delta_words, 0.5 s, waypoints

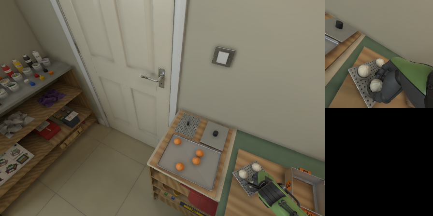R 423 779 226, 0 100 0, 64 0 76, 33, tips 15 23 125, 23 71 125, 6 71 125, -10 42 60. Base. Camera 822, 0 74 67, 100 0 0

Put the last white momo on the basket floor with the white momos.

R down 11 ccw 3 open 4t500498500i500503500m500503500r500500500 B500500500
